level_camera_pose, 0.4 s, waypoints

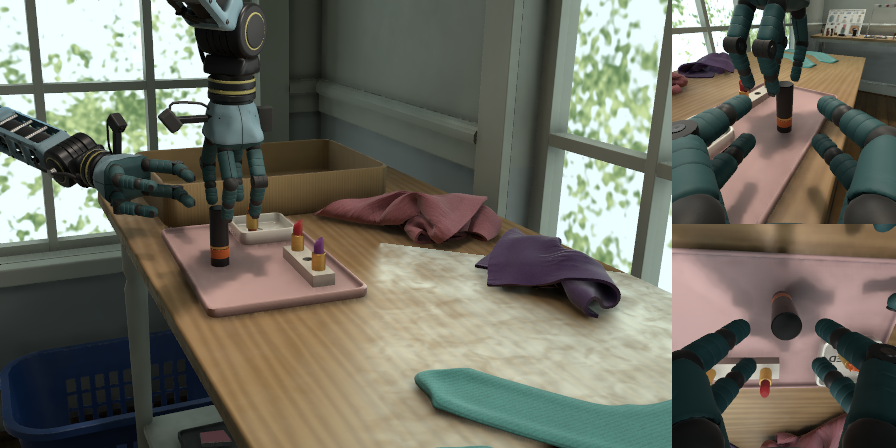R -131 273 981, -2 100 6, -42 -7 91, 50, tips 19 -34 131, 19 32 131, -19 33 131, -19 -33 131. L -227 280 1038, 79 7 -61, -62 0 -79, 51, tips 18 34 131, 19 -33 131, -19 -33 131, -19 33 131. Camera 1126, 0 29 96, 100 -2 0
R467568495498600506458493591050t500500500i500500500m500500500r500500500 L443570510579507439438500421051t500500500i500500500m500500500r500500500

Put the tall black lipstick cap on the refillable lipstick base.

R469553483498600506458493591055t500498500i500503500m500503500r500497500 L440563512579507439438500421055t500502500i500497500m500497500r500503500
